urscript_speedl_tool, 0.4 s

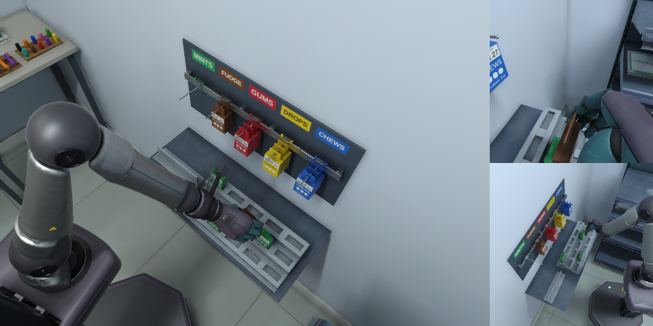R 52 887 406, 35 84 42, 76 0 -64, 53, tips 15 13 124, 21 81 125, 4 81 125, -13 76 122, -27 78 109. Base. Camera 1144, 4 83 56, 100 -4 0

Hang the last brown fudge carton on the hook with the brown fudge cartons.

speedl(in_tool([0.084, -0.226, -0.003, 0.00, 0.00, 0.00]), a=5)
rq_move(154)
set_thumb([0.000, 0.009, 0.000])
set_index([0.000, 0.000, 0.000])
set_middle([-0.001, -0.003, -0.001])
set_ring([0.000, 0.000, 0.000])
set_little([0.000, 0.000, 0.000])
set_base([0.000, 0.000, 0.000])
